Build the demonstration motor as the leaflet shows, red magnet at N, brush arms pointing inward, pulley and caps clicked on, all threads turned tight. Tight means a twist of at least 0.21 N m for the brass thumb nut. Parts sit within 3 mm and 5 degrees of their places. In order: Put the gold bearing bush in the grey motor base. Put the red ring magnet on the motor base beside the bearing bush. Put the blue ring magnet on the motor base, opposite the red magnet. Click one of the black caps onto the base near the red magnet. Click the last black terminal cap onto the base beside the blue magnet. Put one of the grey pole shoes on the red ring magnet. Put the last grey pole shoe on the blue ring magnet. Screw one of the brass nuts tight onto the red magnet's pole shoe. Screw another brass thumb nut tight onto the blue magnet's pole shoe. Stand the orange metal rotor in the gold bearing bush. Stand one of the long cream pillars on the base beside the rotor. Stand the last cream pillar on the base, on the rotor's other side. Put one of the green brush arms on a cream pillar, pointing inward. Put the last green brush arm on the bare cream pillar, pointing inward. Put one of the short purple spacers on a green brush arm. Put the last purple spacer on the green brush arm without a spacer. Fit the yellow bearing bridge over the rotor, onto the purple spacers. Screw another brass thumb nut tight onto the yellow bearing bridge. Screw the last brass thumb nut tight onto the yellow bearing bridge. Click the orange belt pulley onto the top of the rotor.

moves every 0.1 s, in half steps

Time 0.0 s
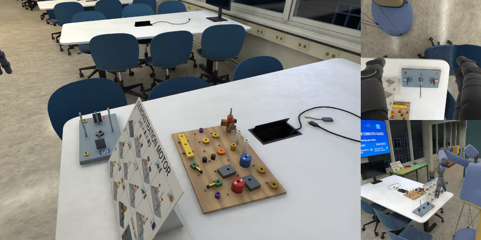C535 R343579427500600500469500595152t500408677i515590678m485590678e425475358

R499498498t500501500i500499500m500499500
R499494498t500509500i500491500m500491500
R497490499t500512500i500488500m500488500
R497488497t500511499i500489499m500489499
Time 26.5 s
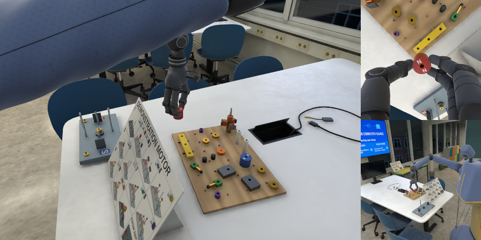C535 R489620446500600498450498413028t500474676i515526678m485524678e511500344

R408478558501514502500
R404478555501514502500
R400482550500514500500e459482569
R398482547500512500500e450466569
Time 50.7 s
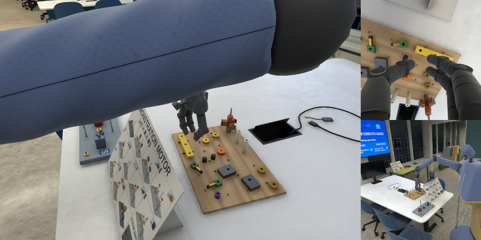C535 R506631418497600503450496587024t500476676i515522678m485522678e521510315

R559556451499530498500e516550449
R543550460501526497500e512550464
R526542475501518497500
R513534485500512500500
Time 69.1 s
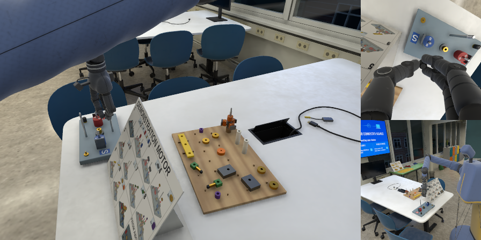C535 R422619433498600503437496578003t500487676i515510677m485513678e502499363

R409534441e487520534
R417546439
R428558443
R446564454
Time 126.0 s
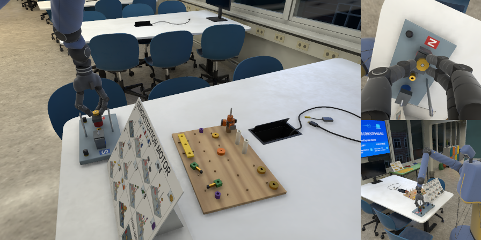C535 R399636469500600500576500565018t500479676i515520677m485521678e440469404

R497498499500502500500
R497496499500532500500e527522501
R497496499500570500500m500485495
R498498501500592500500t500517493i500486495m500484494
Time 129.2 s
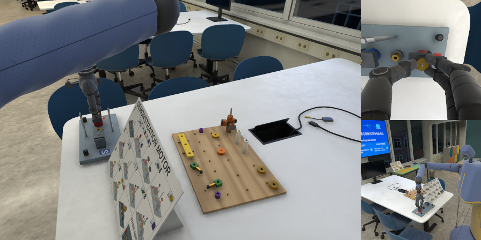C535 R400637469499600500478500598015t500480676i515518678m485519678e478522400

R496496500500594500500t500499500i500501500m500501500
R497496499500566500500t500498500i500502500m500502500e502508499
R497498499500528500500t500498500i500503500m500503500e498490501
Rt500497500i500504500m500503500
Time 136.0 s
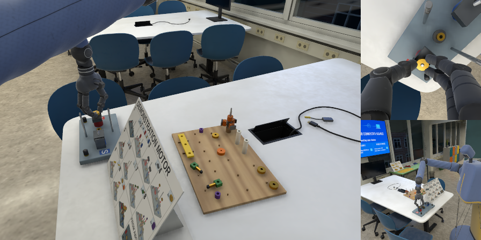C535 R401637470500600500436500424016t500481676i515519677m485519677e471505402

R498494496500598500500e516532497
R498494496500598500500
R497494497500598500500
R497494497500598500500e515530495
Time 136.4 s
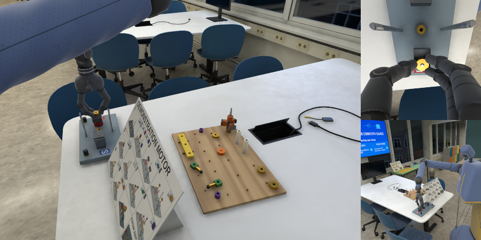C535 R401637470500600500401500484016t500481676i515519677m485519678e474512401

R497494497500598500500
R497494497500598500500
R497494497501598502500e510532498
R497494497500598500500
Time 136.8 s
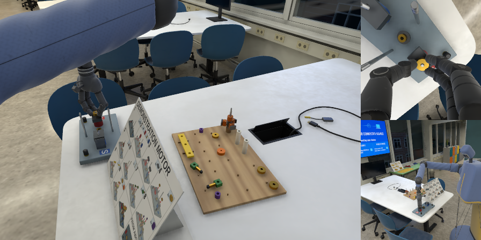C535 R401637469500600500415500553015t500481676i515519677m485519678e477518400

R497494497500596500500e506526499
R495494498500596500500
R495494498500592500500
R495494498500592500500t500516494i500489496m500488496e504506498
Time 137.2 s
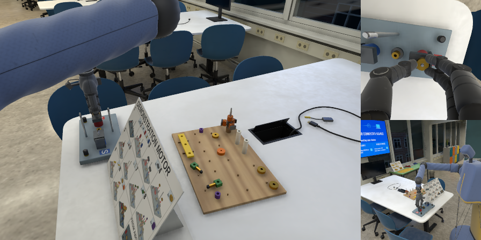C535 R400637469500600500468500595015t500481676i515519677m485519678e478524400

R496494500500592500500t500505498i500497499m500496499
R496494500500586500500t500499500i500501500m500501500e504506498
R497494499500554500500t500498500i500502500m500502500e500500500
R497494499500520500500t500497500i500503500m500503500e496486502
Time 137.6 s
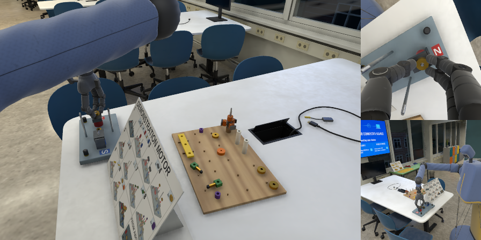C535 R400637469500600500524500597020t500478677i515521678m485521678e478524400

Rt500496500i500504500m500504500
Rt500495500i500505500m500504500
hold
Ri500502500
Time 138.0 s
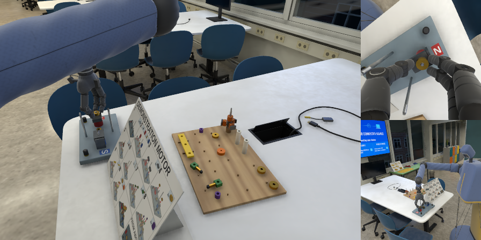C535 R400637469500600500525500597029t500474677i515526678m485525678e477522400

R497498499500492500500
R497496499500458500500
R500496500502426499500e495468498
R500496500502412499500e481434502
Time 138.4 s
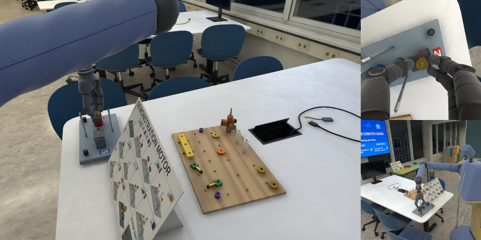C535 R400636469499600500506500600030t500473677i515526678m485526678e477519400

R500496500500410500500
R498494501499410498500e486458502
R502498499500410500500
R501496502500408500500e487470501
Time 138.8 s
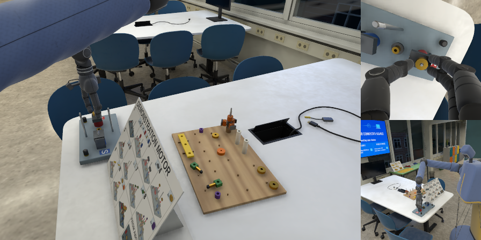C535 R400636469500600500437500578030t500473677i515526678m485526678e473509401

R501498502500408500500
R496496502499410498500
R496498502500410500500e495492503
R496496502502408499500
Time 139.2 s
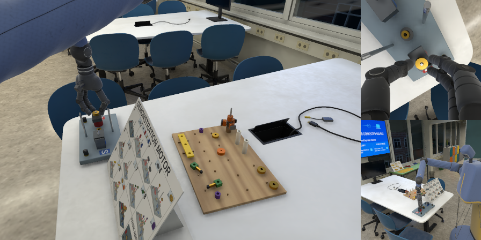C535 R400636470500600500402500522030t500473677i515526678m485526678e471504401

R500500500502410499500
R498498501499408498500
R496496502499406498500e478470506
R495496503500408500500
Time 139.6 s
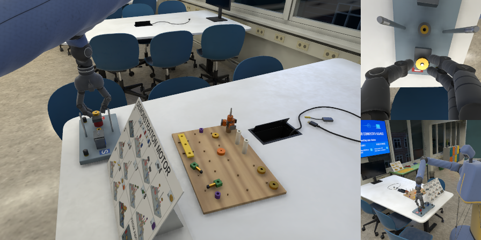C535 R401636470500600500410500457031t500473677i515526678m485526678e468498402

R496496500500408500500e479468503
R498496501502408499500
R496498502502406499500
R494498501500408500500e474470505
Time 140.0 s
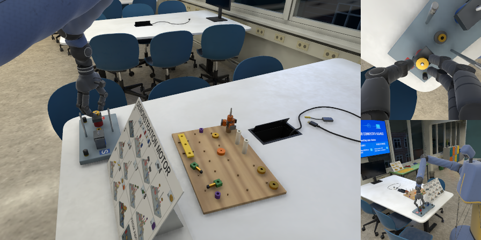C535 R400636470500600500449500414031t500473677i515526678m485526678e463492402

R496498500499408498500
R496496500500408500500
R495498498500408500500e475472503
R497498497502406499500
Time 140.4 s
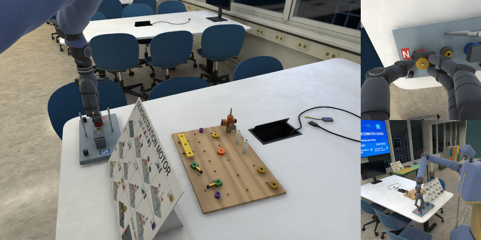C535 R400636470499600499522500402031t500473677i515526678m485526678e457484403

R495496498502408499500
R495496498500408500500e469468503
R497498497499410498500t500503500i500497500m500496500
R497498497500422500500t500505500i500496500m500495500e493498503
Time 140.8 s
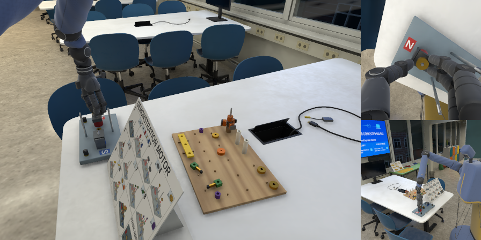C535 R399636470500600500578500437029t500473677i515526678m485525678e450477404

R497500497500438500500t500505500i500496500m500495500e524528500
R501502497500462500500t500505500i500500501m500499500
Rt500501500i500499500m500498500e512518503
Rt500509497i500493498m500493498
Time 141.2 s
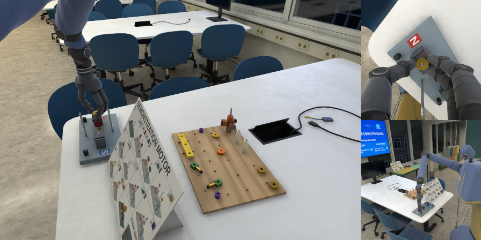C535 R399637470500600500593500464022t500478677i515524679m485522678e453480404

Rt500517493i500486495m500486495
Rt500513495i500490497m500490496
Rt500512495m500490496
R497496499500504500500t500515493i500489496m500487495
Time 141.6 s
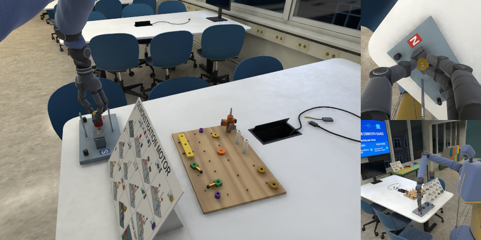C535 R399637470500600500593500464017t500481676i515521677m485520678e453480404

R497496499500536500500
R498496501500572500500t500517493i500487496m500485495
R500496500500592500500t500518492i500486495m500484494e531534497
R500496500500598500500t500520491i500484494m500482493
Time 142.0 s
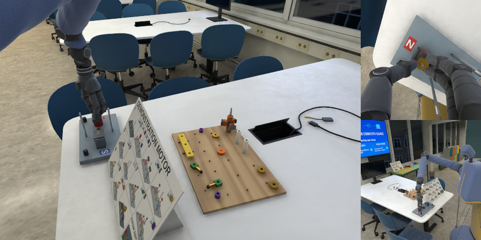C535 R399637470500600500570500428016t500481676i515520677m485519678e458485403

R500496500500598500500t500523489i500483493m500481492
R500496500500598500500t500524489i500482493m500480492e528538498
R499496498500598500500
R499494498500598500500
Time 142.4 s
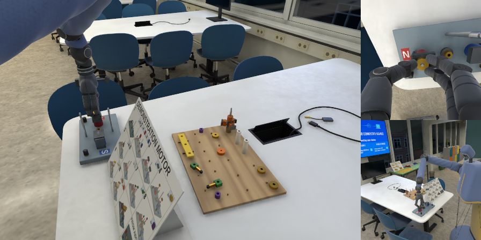C535 R400637470500600500506500400015t500481676i515520677m485519677e464492403

R499496498500596500500e525538497
R499496498500596500500
R498496496498598501500
R498496496498598501500e519534498
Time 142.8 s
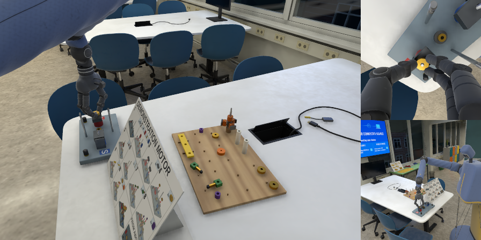C535 R401637470500600500440500420015t500481676i515519677m485518678e469500402

R498496496500598500500
R498494496500596500500
R497494495500596500500
R497494495500596500500e514532498
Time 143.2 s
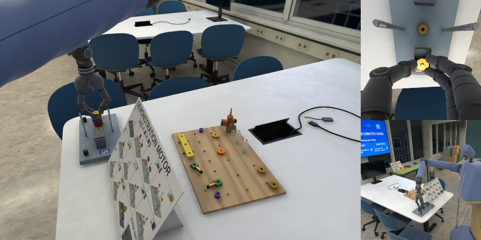C535 R401637470500600500402500478015t500481676i515519677m485519678e473507401

R496496495500596500500
R496494495499596503500e511534499
R496494495499598503500
R496496495500598500500e509534500
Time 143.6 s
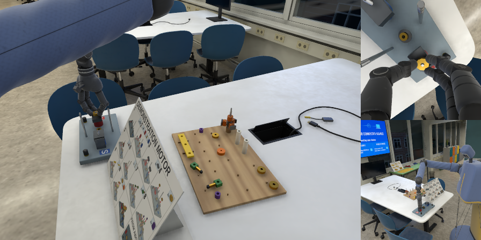C535 R401637469499600500412500547015t500481676i515519677m485519678e475514400

R494494496500596500500
R495494498500596500500e510526498
R495494498501596502500
R495494498500598500500t500519492i500486495m500483494
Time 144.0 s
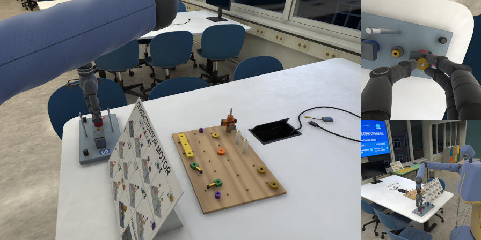C535 R401637469500600500463500593015t500481676i515520677m485519678e477519400

R495494498500598500500t500507497i500495498m500494498e506528499
R494494501500594500500t500499500i500501500m500501500
R496496500500560500500t500498500i500502500m500502500e502504499
R497496499500524500500t500497500i500503500m500503500
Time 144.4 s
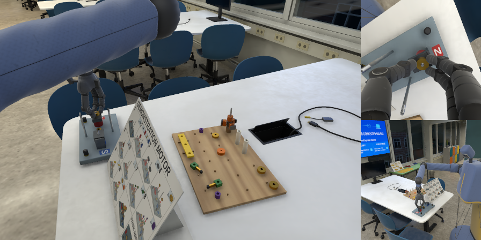C535 R400637469500600500523500597020t500479676i515521678m485522679e478523400

Rt500497500i500504500m500503500e496490502
Rt500497499m500503499
Ri500502499
Rt500498500i500501500m500502500
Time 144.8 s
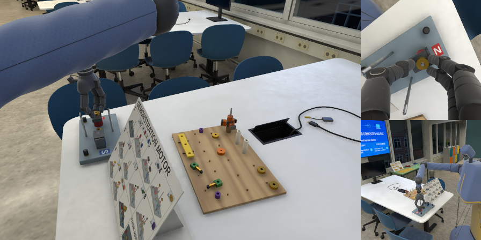C535 R400637469500600500525500597026t500476675i515525677m485524678e477522400

R497498499500496500500t500498501
R497496499500464500500t500498501
R498494501500426500500t500498501e497480499
R500494500502406499500
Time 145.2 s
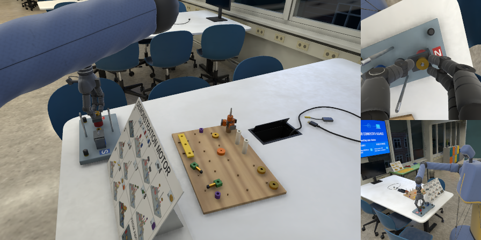C535 R400636469500600500499500600030t500474676i515526678m485526678e477519400

R500496500502402499500e492474502
R500498500499402498500
R499498503500402500500e488472503
R499500503500402500500
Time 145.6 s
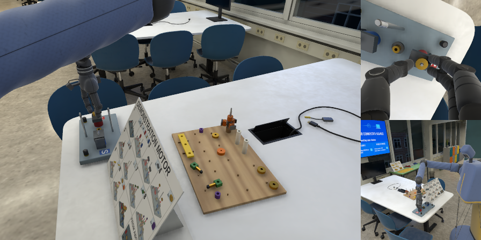C535 R400636469500600500434500575030t500473677i515526678m485526678e475513401

R501496502500402500500
R500496500500400500500e487470501
R498496501500400500500
R496496502502402499500
